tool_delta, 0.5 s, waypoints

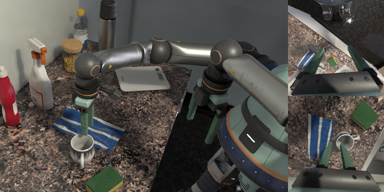R -89 665 623, 1 100 -2, -26 -1 -96, 28. L 221 536 540, 0 100 0, 43 0 -90, 80. Camera 1684, 8 64 77, 99 -13 0

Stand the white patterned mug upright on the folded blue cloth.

R499501538
